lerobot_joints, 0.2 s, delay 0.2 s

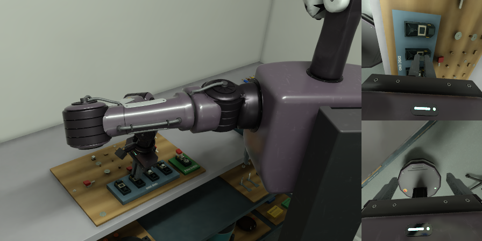R joints -4 2 -28 115 -1 -110 30, 370 -58 41, 0 0 -100, 0 -100 0, 110. L joints 96 103 -121 131 -63 -28 54, 299 396 60, 18 11 -98, 83 51 21, 9. Torso joints 745. Base. Camera -682 472 888, 83 -17 -53, -15 -99 8
{"right_j1.pos": -4.2, "right_j2.pos": 1.8, "right_j3.pos": -28.5, "right_j4.pos": 114.8, "right_j5.pos": -1.1, "right_j6.pos": -110.2, "right_j7.pos": 29.6, "right_grip.pos": 100, "left_j1.pos": 95.6, "left_j2.pos": 103.1, "left_j3.pos": -121.0, "left_j4.pos": 131.4, "left_j5.pos": -63.5, "left_j6.pos": -27.6, "left_j7.pos": 54.4, "left_grip.pos": 9, "t1.pos": 744.8, "forward.pos": 0.0, "left.pos": 0.0, "turn_left.pos": 0.0}

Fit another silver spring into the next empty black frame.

{"right_j1.pos": -4.2, "right_j2.pos": 1.9, "right_j3.pos": -28.5, "right_j4.pos": 114.9, "right_j5.pos": -1.1, "right_j6.pos": -110.2, "right_j7.pos": 29.6, "right_grip.pos": 100, "left_j1.pos": 95.3, "left_j2.pos": 103.1, "left_j3.pos": -121.3, "left_j4.pos": 131.1, "left_j5.pos": -62.7, "left_j6.pos": -27.8, "left_j7.pos": 53.9, "left_grip.pos": 8, "t1.pos": 744.8, "forward.pos": 0.1, "left.pos": 0.0, "turn_left.pos": 0.0}
